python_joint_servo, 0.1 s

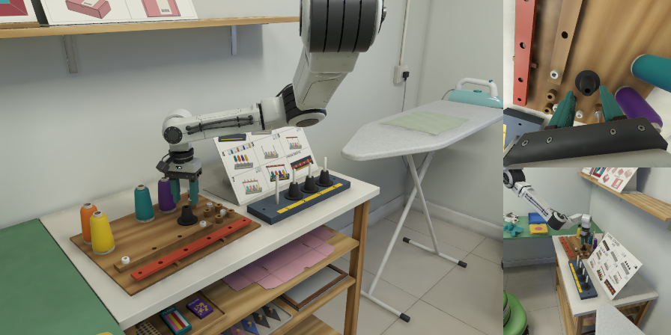R joints 70 56 -100 91 56 -82 106, 800 -214 882, 0 0 -100, 98 18 0, 46. Torso joints 584. Base. Camera 176 641 1396, 40 -84 -38, -91 -42 -2
arm.servo_j([1.220, 0.982, -1.754, 1.588, 0.974, -1.431, 1.855])
arm.gripper.move(0.046)
torso.move(0.584)
base.move(0.000, 0.000, 0.000)

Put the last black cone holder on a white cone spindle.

arm.servo_j([1.218, 0.977, -1.757, 1.576, 0.970, -1.422, 1.850])
